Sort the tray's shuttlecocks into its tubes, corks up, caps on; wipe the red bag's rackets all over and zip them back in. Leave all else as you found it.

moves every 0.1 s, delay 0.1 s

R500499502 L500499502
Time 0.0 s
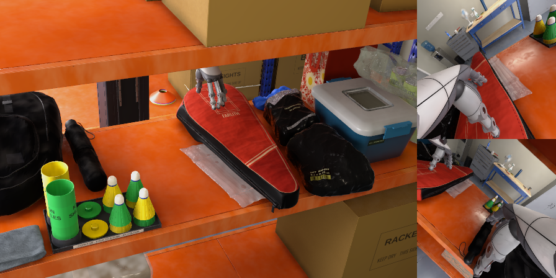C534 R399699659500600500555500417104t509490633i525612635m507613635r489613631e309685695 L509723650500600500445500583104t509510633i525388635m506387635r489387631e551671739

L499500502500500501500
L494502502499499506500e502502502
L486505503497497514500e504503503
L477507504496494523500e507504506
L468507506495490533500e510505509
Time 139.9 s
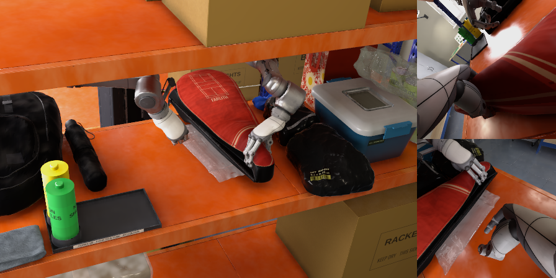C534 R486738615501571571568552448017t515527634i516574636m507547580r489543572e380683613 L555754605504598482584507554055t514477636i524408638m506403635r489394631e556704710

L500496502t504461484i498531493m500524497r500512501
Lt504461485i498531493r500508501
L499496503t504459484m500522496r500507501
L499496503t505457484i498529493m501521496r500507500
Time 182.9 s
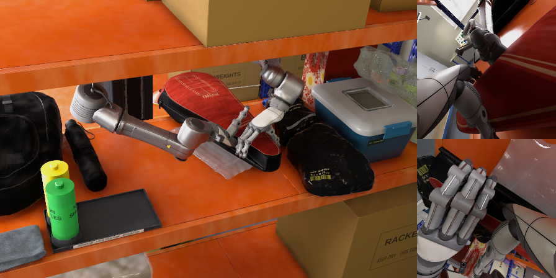C534 R547733625576465555528594521104t509490633i528654605m505666610r480657604e416708608 L553745605504598482584507554104t507525626i525373626m507373626r489372622e558702711

R498499500501500498500i502501500r501499501e500504502 L500503503
R498500500502500498500i502501499r502500502e500504502 L499503502
R498500500502500498500i503500500r501501500 L499503502
R498500501501500498500i503504494 L499504502
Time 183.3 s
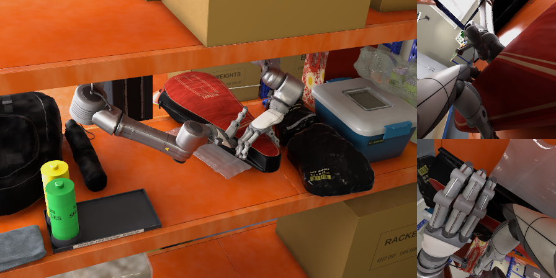C534 R546733624575461554531592523104t509490633i529656604m505666610r481656605e415710609 L553747605504598482584507554104t507525626i525373626m507373626r489372622e558702711

R498499500501501498500i502505493r499502497 L499503502
R498499501501501498500i500505493r499505493 L499502503
R498500501501500498500i499502497r498505493
R499499501i499500500r498505493
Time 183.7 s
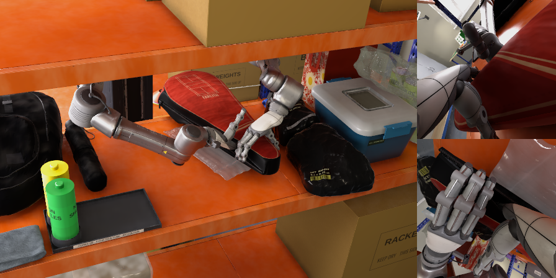C534 R545733624574458552534591525104t509490633i530658601m505666610r481657605e414713609 L553749605504598482584507554104t507525626i525373626m507373626r489372622e558703711

R499499501i499499501r498505493
R500498501500500500500i500502497r499505492
Ri500505493r501502497
R500498502r501498502
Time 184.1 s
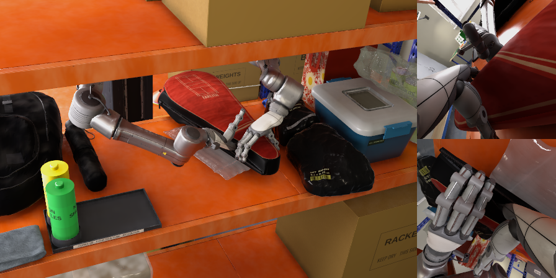C534 R545733623573456552535590526104t509490633i529656603m505666610r479662598e414714610 L553749605504598482584507554104t507525626i525373626m507373626r489372622e558704711

Ri500505493r501498503
Ri501501497m500499500r500499501
Ri500498503r500503495
Ri499487515m501488511r503493508
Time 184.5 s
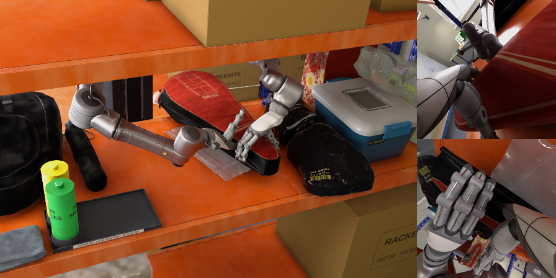C534 R545733623573456552536590526104t509490633i529660598m505666610r480659602e414714610 L553749605504598482584507554104t507525626i525373626m507373626r489372622e558704711

Rm502484514r504491511
Ri499490511m502483514
Ri500494506m502482512r501497503
Ri499493507m501482511r501497503
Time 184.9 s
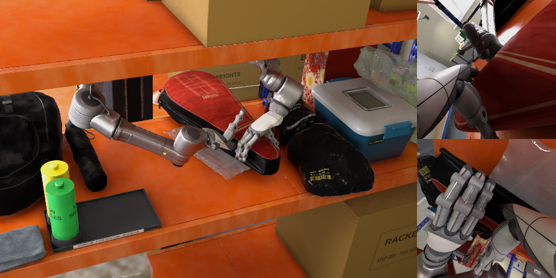C534 R545733623573456552535590526104t509490633i528648613m506651623r484651612e414714610 L553749605504598482584507554104t507525626i525373626m507373626r489372622e558704711

Ri499490508m501481509r501496504
Ri499490508m500481508r502495504
R500498502i499490507m500480507
Ri499490506m499482505
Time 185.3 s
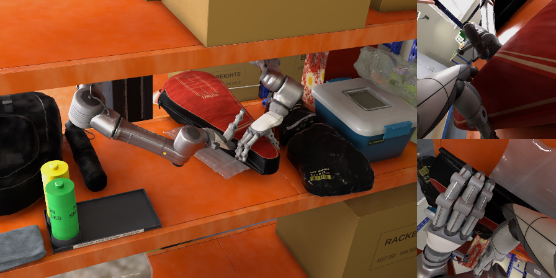C534 R545733623573457553535590526104t509490633i527638621m507632634r485647616e414714610 L553749605504598482584507554104t507525626i525373626m507373626r489372622e558704711

Ri499489507m498488503
Ri500491505m498493500
Ri500492504m498499498
Ri500492504m499505495
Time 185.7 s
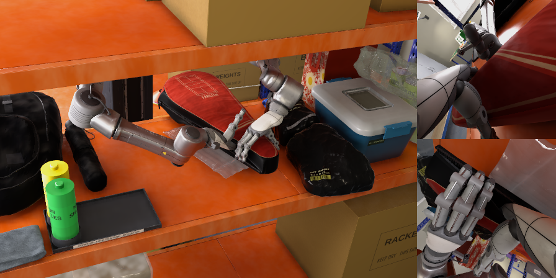C534 R545734623573457552535590525104t509490633i526627628m506621636r486645617e414714610 L553749605504598482584507554104t507525626i525373625m507373626r489372622e558703711

Ri500492504m500506494 Li501501501
Ri500492504m501506495
Ri500491504m502502499 Lt500499500
Ri500491504m501498503 Li500502501
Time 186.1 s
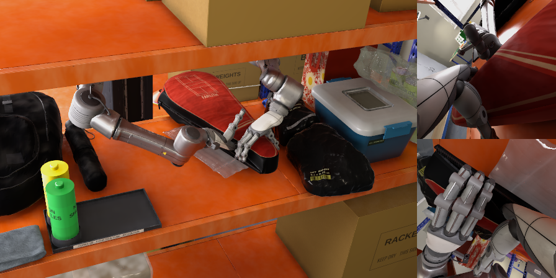C534 R545734623573457552535590526104t509490633i526623630m505627630r486645617e413714610 L553749605504598482584507554104t507525626i525372625m507373626r489372622e558703711

Rm500496504
Ri500493503
Ri500494502 Li500502501
Ri500496502m500499501 Lt500501499
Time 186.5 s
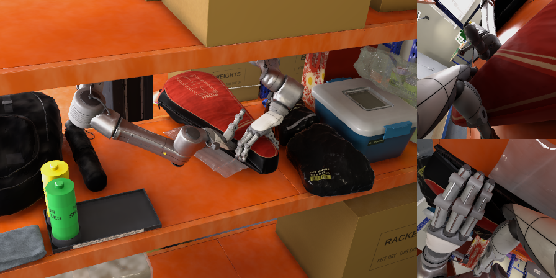C534 R545734623573457552535590526104t509490633i526621632m506625633r486645617e414714610 L553749605504598482584507554104t507524626i525373626m507373626r489372622e558703711

R502499503497500503500i500499500
R503500505493500508500i501505498 Lt500502499
R505501506490500511500i501508496 Li500502501
R505502505489500513500i501508496 Lt499504499
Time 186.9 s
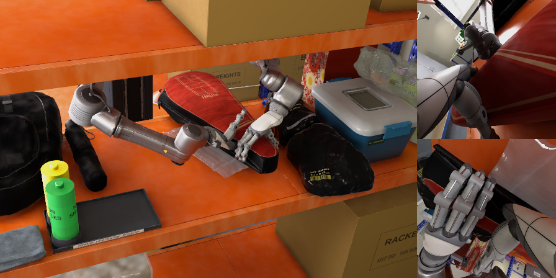C534 R546734624576463554530593522104t509490633i526620632m506624634r486645617e415710609 L553749605504598482584507554104t507523626i525373626m507373626r489372622e558703711

R504502504488500515500i500508496
R503502504488499515500i500505497
R502501503488499515500i499498501
R501502502488500515500i499492504m500500499
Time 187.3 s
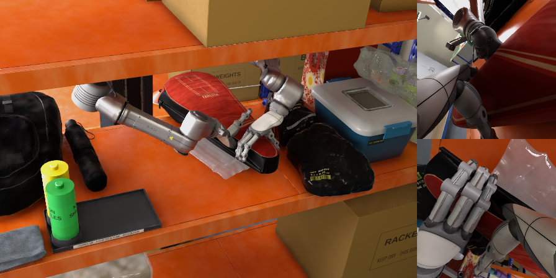C534 R548737626581486558511599508104t509490633i526631626m506624634r486644618e420695607 L553749605503598482584507554104t507527625i525373626m507373626r489372622e558703711

R498502499487500515500
R496502498487500516500e523456507 Lt500499500i501501500
R494499496489500514500m500499500e520460508 Lt500498500
R493496495491500512500m500500501
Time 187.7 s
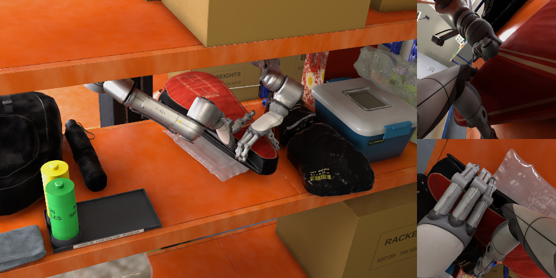C534 R547740625581512557490599493104t509490633i525625629m506624633r486640621e427678608 L553749605503598482584507554104t507526625i525374626m507373626r489372622e558704711

R494496496494499508500
R497498499496499504500i499498501
Ri499497501
Rm500498500 Li499499500
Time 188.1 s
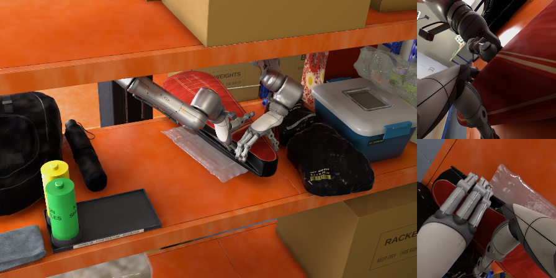C534 R545740623579525556480597486104t509490633i525625629m506625634r486641620e429669610 L553749605504598482584507554104t507523626i526374626m507373626r489372622e558704711

Rm500497500
Ri500497501m500496500
Rm500497501r499500500
Rm500499501r501489506
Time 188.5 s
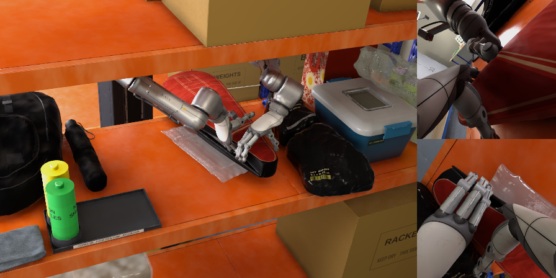C534 R545740623579525556479597486104t509490633i525623630m506623634r486641620e430669610 L553749605504598482584507554104t507523626i525373626m507373626r489372622e558704711

Rm501501501
Rm501502501r501491505
Rm501503500r501492503
Rm500503499
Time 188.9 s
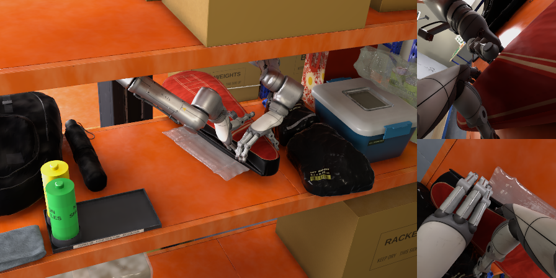C534 R545740623579526556479597485104t509490633i525622630m507624635r487630627e430669610 L553749605504598482584507554104t507523626i525373626m507373626r489372622e558704711

Rm499502497
Rm499502497
Rm499501497
hold
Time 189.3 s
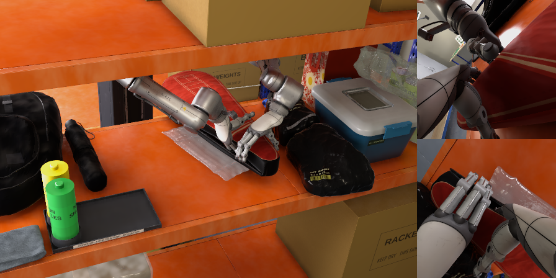C534 R545740623579526556479597485104t509490633i525623630m506625633r488623629e430669610 L553749605504598482584507554104t507523626i525373626m507373626r489372622e558704711

Rm500501500
Rm501500502
Rm501498503
Rm501497504
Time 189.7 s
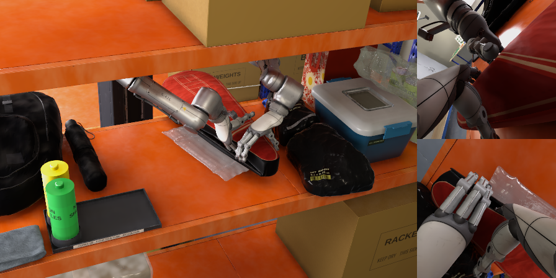C534 R545740623579526556479597485104t509490633i525623630m506625633r488623629e430669610 L553749605504598482584507554104t507523626i525373626m507373626r489372622e558704711

Rm501498503
Rm501499501
Rm500501498
Rm499505495
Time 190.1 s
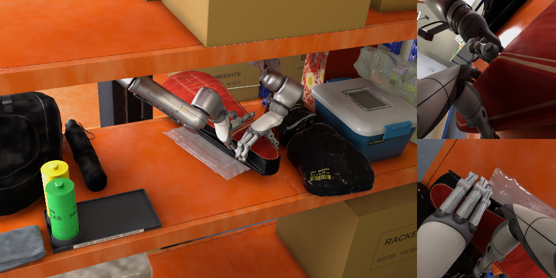C534 R545740623579526556479597485104t509490633i525622630m507623637r488623629e430669610 L553749605504598482584507554104t507523626i525373626m507373626r489372622e558704711

R496497499499500501500m499507494
R492496496m499507494
R490495494499500502500m499505496
R490495494498500502500m500502499
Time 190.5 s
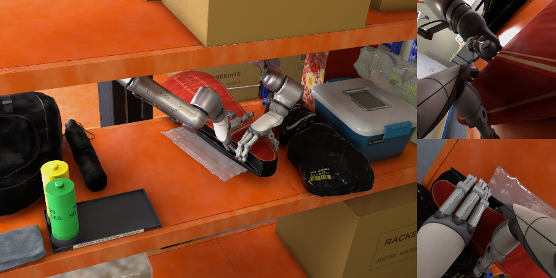C534 R544739622579527556478596485104t509490633i525623629m506627631r488623629e429668610 L553749605504598482584507554104t507523626i525373626m507373626r489372622e558704711

R490494493498500502500m501499502
R489494493498500502500m501495505e498492500
R489494492m502493506
R489494493m501495504 Li501502501
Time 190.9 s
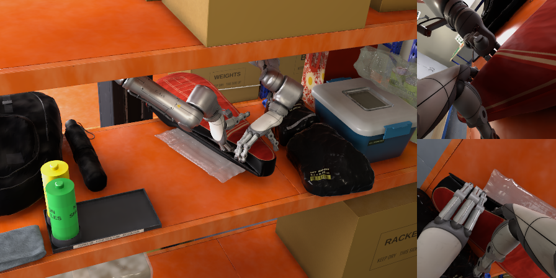C534 R540738619578529555476596484104t509490633i525623629m506624634r488623629e426665610 L553749605504598482584507554104t507523626i524372625m507373626r489372622e558703711

R490495494m501500500
R491493494m499506496
R491492494500499500500m498508494
R490492494501499499500m497507494
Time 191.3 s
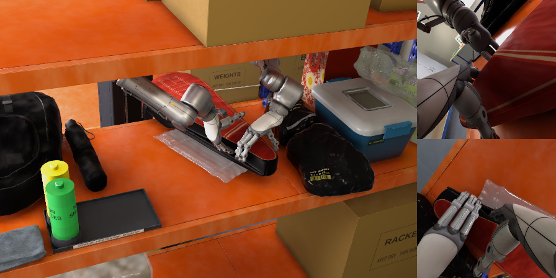C534 R535736616578530555476595483104t509490633i525623630m507620636r488624629e422664610 L553749605504598482584507554104t507523626i525373626m507373626r489372622e558703711

R488489494502500497500m498508494
R485485493504500495500m499508496
R483481493505500494500m501506499
R481480492505500493500m503499503 Li499501500
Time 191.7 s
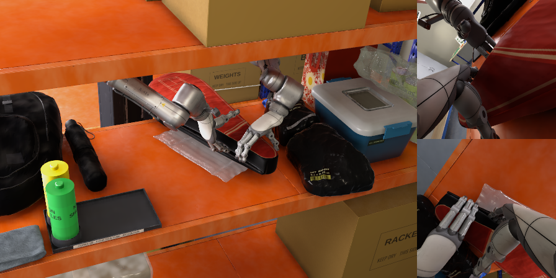C534 R530731613579524556480597486104t509490633i525625629m504627630r488625628e415665609 L553749605503598482584507554104t507523626i525373625m507373626r489372622e558703711

R480478491505500493500m502496504
R479477489505500493500m501495503 Lt500502499
R481479490505500494500m500497501 Lt500503499
R484483492505499495500
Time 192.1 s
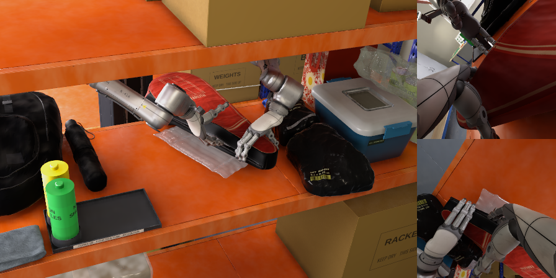C534 R522723609581512557490599493104t509490633i525621630m507628633r488625628e403667610 L553749605504598482584507554104t507523626i524373625m507373626r489372622e558703711

R490490496503499497500 Lt500502499
R496495499501500498500 Lt500501500i501500500
hold
hold
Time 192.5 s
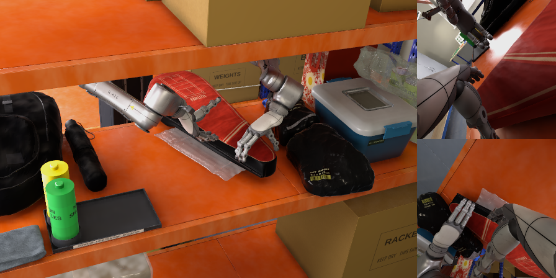C534 R517718606581505558495600497104t509490633i525621630m507625633r488623629e397668610 L553749605504598482584507554104t507524626i524373625m507373626r489372622e558703711

R500499502
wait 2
R500500501e504497500
Re504497500
hold
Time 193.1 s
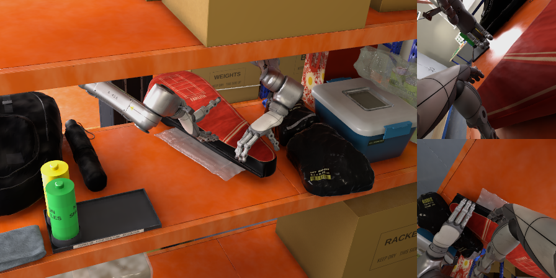C534 R517718606581505558496600497104t509490633i525621630m507625633r488623629e397667610 L553749605504598482584507554104t507525626i525373625m507373626r489372622e558703711

hold
R490502510500499500500 L495499507500499500500t499504498i500496497m500496497r500497497
R479507518500498500500 L491500511500498499500t499505497i500494496m500494496r500495496
R471510525500497500500 L489500514500497499500
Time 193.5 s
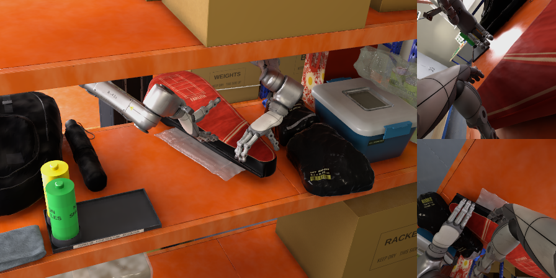C534 R516719607581505559496600497104t509490633i525621630m507625633r488623629e396667611 L552749606504598482584507555104t507526626i525373625m507372626r489371621e559704712

R468511528500497500500 L489500514501497499500
R470514528500497500500 L489501514501498499500t500503497
R474516527 L489501513501498499500
R482519524 L491501512501497500500
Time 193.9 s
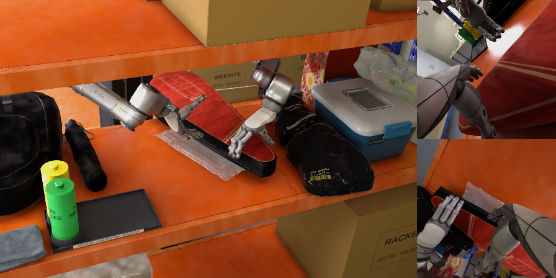C534 R504724619579505561496600497104t509490633i525621630m507625633r488623629e384668614 L548750611507598483582504558104t506531623i525368621m507367622r489367618e565708719

R491520521500500500500 L492500511500498500500
R496521517500501501500 L495501508500499500500
R498518514499502501500e504504498
R499510509 Lt500499501
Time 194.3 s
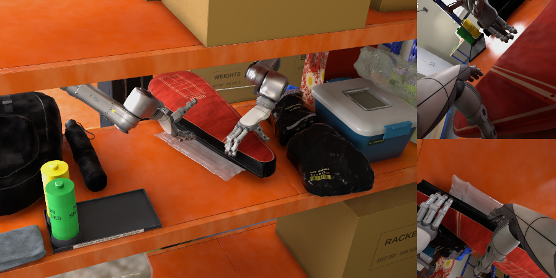C534 R499732627579505561496600497104t509490633i525621630m507625633r488623629e380671615 L545750615508598484580503560104t506532621i525368621m507367622r489367618e568710723

R499502504500500500500
R500499502 L499499502
hold
Lt500498502
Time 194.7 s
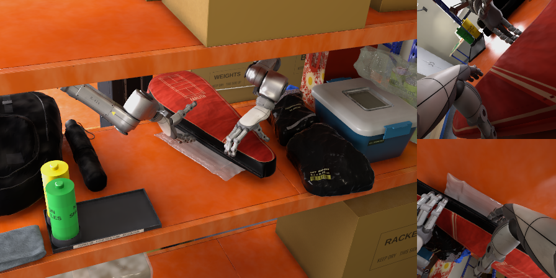C534 R499735629580505560495600497104t509490633i525621630m507625633r488623629e381671615 L545750615508598484580503560104t506533621i525368621m507367622r489367618e568710723

Lt500497502
Lt501495504i500504503m500504503r500503503
Lt501491505i500507506m500508506r500507505
Lt501488505i500510508m500511508r500510507
Lt501488505i500511508m500511508r500511507
